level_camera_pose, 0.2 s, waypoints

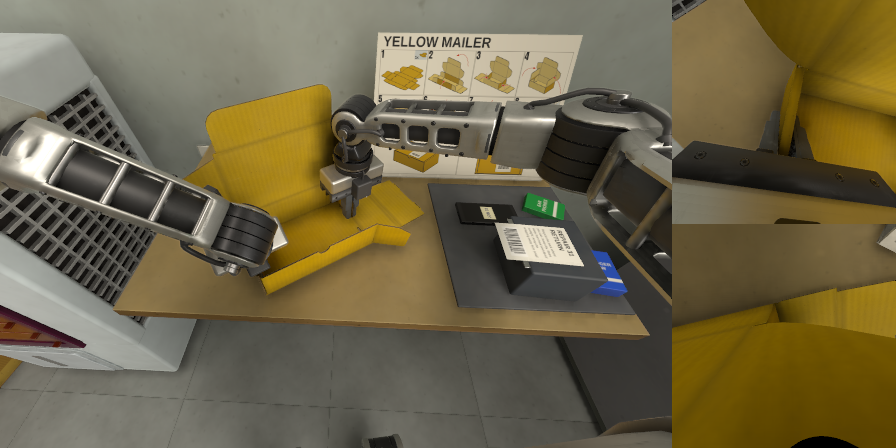R 28 431 399, -1 100 1, 86 0 50, 2. L -160 424 289, -27 84 47, 86 -1 51, 13. Base. Head -6 50. Camera 447, 0 77 64, 100 0 0
R507608350499600501586500550002 L460606322473584547586499551013 B500500500 E500500

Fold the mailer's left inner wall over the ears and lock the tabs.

R507609350499600500586501550000 L460607322472582549586499551006
